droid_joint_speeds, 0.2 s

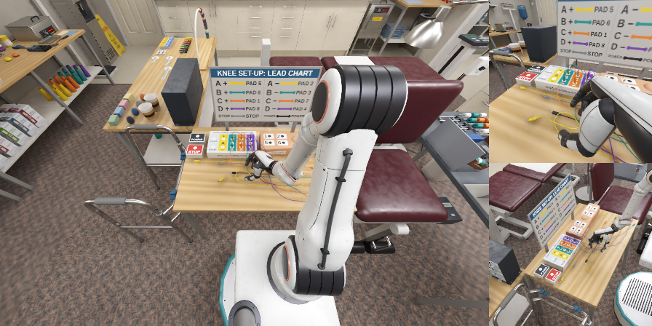R joints 2 24 143 -36 -45 71, 505 144 104, 0 54 -84, 100 0 0, 41, tips 21 23 172, 21 110 172, 8 62 105, -14 57 94, -30 55 84. Torso joints 567. Base. Head 0 54. Camera 14 157 864, 58 0 -81, 0 -100 0

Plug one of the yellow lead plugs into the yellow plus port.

[-0.14, -0.12, 0.03, 0.25, 0.14, -0.02, 0.75, 0.006, 0.031, -0.055, 0.009, -0.048, -0.080, 0.000, 0.000, 0.000, 0.000, 0.000, 0.000, 0.000, 0.000, 0.000, 0.000, 0.000, 0.000, 0.00, 0.00, 0.00]
